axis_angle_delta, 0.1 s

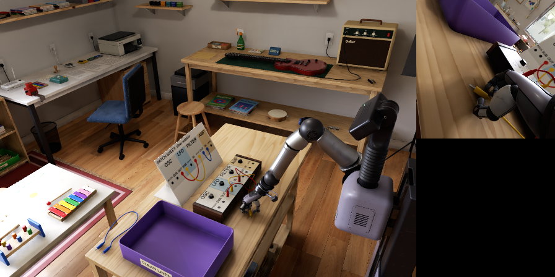R 481 -1 3, -6 12 -99, 89 45 0, 13, tips 14 21 90, 14 58 92, 5 37 62, -8 34 55. Base. Camera 143 1022 1068, 40 -76 -52, -90 -44 -4

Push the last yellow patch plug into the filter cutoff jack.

position: 0.0 0.1 0.0; rotation: 0.96 -0.19 -0.19 0.1; gripper: 1.1; thumb: 0.0 0.3 0.0; index: 0.1 -0.4 0.0; middle: 0.0 0.0 0.0; ring: 0.0 0.0 0.0
base: 0.0 0.0 0.0
